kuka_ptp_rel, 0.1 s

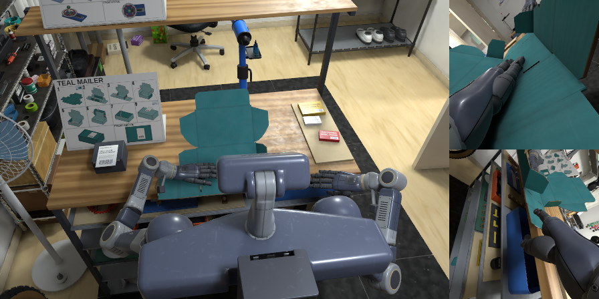R joints 97 42 -56 103 90 -100 -75, 365 -363 875, 31 8 -95, 39 90 20, 62, tips 20 72 107, 26 144 96, 4 154 101, -18 145 97, -39 124 85. L joints 47 56 -71 67 112 -77 -81, 514 128 818, 2 -41 -91, -3 91 -41, 30, tips 56 -104 74, 27 -143 97, 4 -153 102, -18 -145 98, -40 -125 83. Torso joints 484. Base. Camera -391 112 1926, 70 -6 -71, -11 -99 -2

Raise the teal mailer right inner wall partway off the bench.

R: PTP_REL {A1 1.58, A2 -4.15, A3 -0.06, A4 0.25, A5 -3.83, A6 0.08, A7 -2.08}
L: PTP_REL {A1 0.02, A2 0.11, A3 0.04, A4 0.13, A5 0.04, A6 -0.03, A7 0.17}
L: GRIP(14.7)
SET_torso({t1 -1.2})
